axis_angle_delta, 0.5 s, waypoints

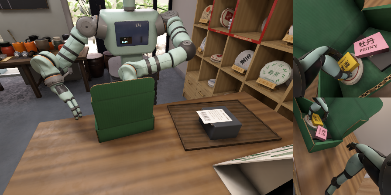R 447 -319 960, 0 0 -100, 87 50 0, 81, tips 13 -31 88, 18 111 89, 3 111 91. L 470 -75 895, 0 0 -100, -100 -8 0, 42, tips 12 -10 104, 18 -66 105, 4 -66 105. Base. Camera 980 -140 1336, -81 20 -55, 24 97 0

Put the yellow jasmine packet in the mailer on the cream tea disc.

right position: 0.0 0.0 0.0; index: 0.0 0.0 0.0; middle: 0.0 0.0 0.0
left position: 0.0 0.2 0.1; rotation: -0.92 -0.38 0.01 0.2; gripper: 2.8; thumb: 0.0 -1.7 -0.2; index: -0.1 1.0 -0.2; middle: 0.0 0.7 -0.1
base: 0.0 0.0 0.0
